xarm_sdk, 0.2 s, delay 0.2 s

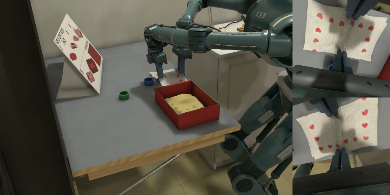R 405 -151 819, 10 5 -99, 39 -92 -1, 4. L 498 -114 817, -10 -5 -99, -39 92 -1, 3. Base. Camera 465 1287 1488, 7 -87 -49, -100 -4 -7
right.set_servo_cartesian([404.8, -151.4, 819.1, -179.6, -6.2, 22.8])
right.set_gripper_position(30)
left.set_servo_cartesian([498.3, -114.3, 817.3, -179.6, -6.7, -157.3])
left.set_gripper_position(23)
base.move(0.0, 0.0, 0.0)

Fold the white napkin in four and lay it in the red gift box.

right.set_servo_cartesian([406.9, -149.3, 866.5, -179.8, -5.8, 22.7])
right.set_gripper_position(38)
left.set_servo_cartesian([499.0, -111.6, 864.9, -179.6, -6.7, -157.3])
left.set_gripper_position(34)
base.move(0.2, 0.0, 0.0)
